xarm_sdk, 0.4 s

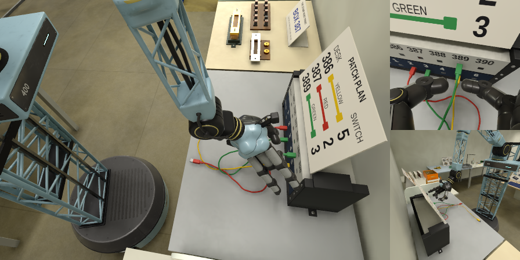R 812 -195 1014, 75 -6 -66, -11 -99 -4, 20, tips 0 -23 158, 30 122 159, 0 20 160, -30 119 162. Camera 586 -493 1625, -2 55 -83, 99 -11 -9
arm.set_servo_cartesian([812.4, -195.5, 1013.7, -176.9, -48.6, -8.7])
arm.set_gripper_position(111)
arm.move_thumb(0.0, -22.8, 157.5)
arm.move_index(30.3, 122.5, 159.1)
arm.move_middle(0.0, 20.4, 160.4)
arm.move_ring(-30.3, 119.1, 162.0)

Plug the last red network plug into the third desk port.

arm.set_servo_cartesian([766.8, -181.8, 1023.0, -178.6, -47.4, 14.5])
arm.set_gripper_position(122)
arm.move_thumb(0.0, -23.8, 157.5)
arm.move_index(30.3, 124.8, 156.7)
arm.move_middle(0.0, 21.3, 160.3)
arm.move_ring(-30.3, 125.2, 156.3)
